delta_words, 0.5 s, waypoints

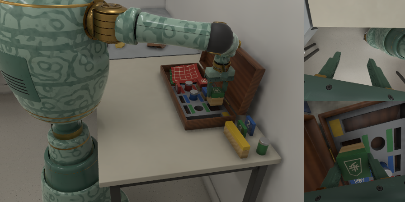R 284 640 1008, -1 100 1, -99 -1 -17, 54. L -347 534 1317, 0 100 1, -4 1 -100, 60. Base. Camera 1537, 1 56 83, 100 -1 0

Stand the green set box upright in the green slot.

R right 1 down 11 away 1 tipaway 0 close 10 L right 0 B500500500
